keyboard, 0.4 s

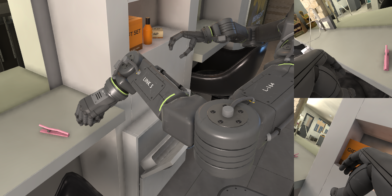R 115 343 916, -60 76 -25, -80 -58 17, 36, tips 13 15 104, 18 64 105, 3 64 105, -10 64 102, -23 66 91. L -154 406 558, -24 95 19, 87 12 48, 19, tips 13 -17 105, 12 -61 105, 5 -36 62, -8 -33 55, -18 -32 50. Camera 1337, 0 51 86, 100 0 0

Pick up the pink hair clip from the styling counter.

R> a6 f27 s17 k2 q4 j10 L> a37 f12 w23 i4 q13 j2 x1
